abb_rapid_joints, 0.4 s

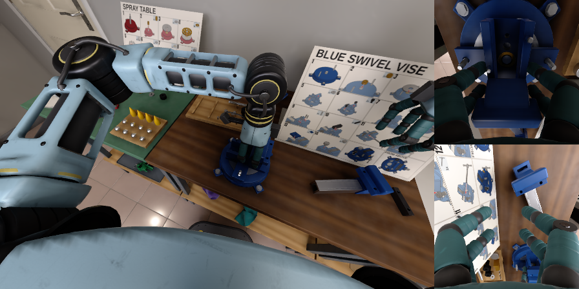R joints 133 76 -109 110 -73 107 48, 400 -350 181, 0 0 -100, -98 22 0, 39, tips 19 -27 131, 19 27 131, -19 26 131, -19 -26 131. L joints 100 15 -89 106 -79 84 78, 357 -48 85, -2 -10 -99, 97 -22 0, 49, tips 18 33 131, 19 -33 131, -19 -38 131, -19 39 131. Torso joints 611. Base. Camera 124 12 448, 55 11 -83, 19 -98 0
T_ROB_R: MoveAbsJ [132.7,75.6,-109.4,110.3,-72.6,106.8,48.0], vmax, fine, tool0;
T_ROB_R: g_MoveTo 38.7;
T_ROB_R: Set_thumb [18.6,-27.4,131.1];
T_ROB_R: Set_index [18.6,27.5,131.3];
T_ROB_R: Set_middle [-18.6,26.5,131.0];
T_ROB_R: Set_ring [-18.6,-26.4,130.9];
T_ROB_L: MoveAbsJ [100.2,15.2,-89.3,106.4,-78.6,84.4,78.3], vmax, fine, tool0;
T_ROB_L: g_MoveTo 49.3;
T_ROB_L: Set_thumb [18.3,32.9,130.5];
T_ROB_L: Set_index [18.6,-32.6,131.1];
T_ROB_L: Set_middle [-18.6,-37.9,130.8];
T_ROB_L: Set_ring [-18.6,38.7,130.7];
Set_torso [610.5];
Set_base [0.0,0.0,0.0];

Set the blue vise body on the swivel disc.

T_ROB_R: MoveAbsJ [132.7,75.5,-109.4,110.1,-72.6,106.8,47.9], vmax, fine, tool0;
T_ROB_R: Set_thumb [18.6,-27.3,131.2];
T_ROB_R: Set_index [18.6,27.4,131.3];
T_ROB_R: Set_middle [-18.6,26.1,131.0];
T_ROB_R: Set_ring [-18.6,-26.1,131.0];
T_ROB_L: MoveAbsJ [100.3,15.3,-89.2,106.4,-78.5,84.5,78.3], vmax, fine, tool0;
T_ROB_L: g_MoveTo 92.7;
T_ROB_L: Set_thumb [18.3,55.8,130.5];
T_ROB_L: Set_index [18.6,-54.9,131.1];
T_ROB_L: Set_middle [-18.6,-59.8,130.8];
T_ROB_L: Set_ring [-18.6,60.3,130.2];
Set_base [-0.1,0.0,0.0];
